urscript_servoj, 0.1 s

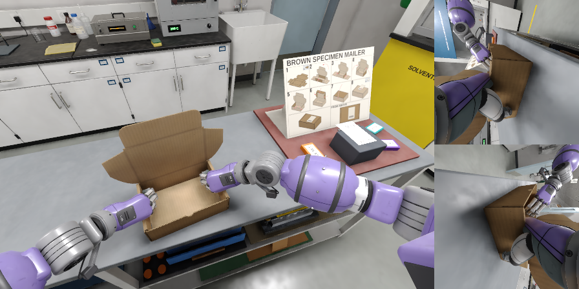R joints 47 48 -54 103 60 -30 -80, 496 -125 25, 73 2 -68, -15 98 -12, 5, tips 12 42 123, 20 63 123, 4 61 124, -12 61 121. L joints 48 52 -65 109 24 -19 -32, 472 105 31, 74 -1 -68, -3 100 -5, 4, tips 13 -40 123, 20 -59 123, 4 -59 123, -12 -60 120. Torso joints 471. Base. Head -17 46. Camera 140 -24 561, 67 -21 -72, -30 -96 0
servoj([0.8186, 0.8453, -0.9454, 1.7925, 1.0448, -0.5270, -1.3950]) # right
rq_move(242) # right
set_thumb([0.012, 0.042, 0.123]) # right
set_index([0.020, 0.063, 0.123]) # right
set_middle([0.004, 0.061, 0.124]) # right
set_ring([-0.012, 0.061, 0.121]) # right
servoj([0.8368, 0.9074, -1.1271, 1.9051, 0.4111, -0.3277, -0.5558]) # left
rq_move(244) # left
set_thumb([0.013, -0.040, 0.123]) # left
set_index([0.020, -0.059, 0.123]) # left
set_middle([0.004, -0.059, 0.123]) # left
set_ring([-0.012, -0.060, 0.120]) # left
set_torso([0.471])
set_base([0.000, 0.000, 0.0000])
set_head([-0.3007, 0.8001])

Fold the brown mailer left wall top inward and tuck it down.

servoj([0.8113, 0.8339, -0.9617, 1.7649, 1.0511, -0.4878, -1.4401]) # right
rq_move(255) # right
set_thumb([0.017, 0.062, 0.114]) # right
set_index([0.020, 0.058, 0.122]) # right
set_middle([0.004, 0.058, 0.123]) # right
set_ring([-0.013, 0.062, 0.122]) # right
servoj([0.8642, 0.8959, -1.1792, 1.8633, 0.4056, -0.2953, -0.6049]) # left
rq_move(254) # left
set_thumb([0.020, -0.074, 0.104]) # left
set_index([0.020, -0.051, 0.119]) # left
set_middle([0.004, -0.055, 0.121]) # left
set_torso([0.469])
set_base([0.000, 0.000, -0.0003])
set_head([-0.2997, 0.8001])
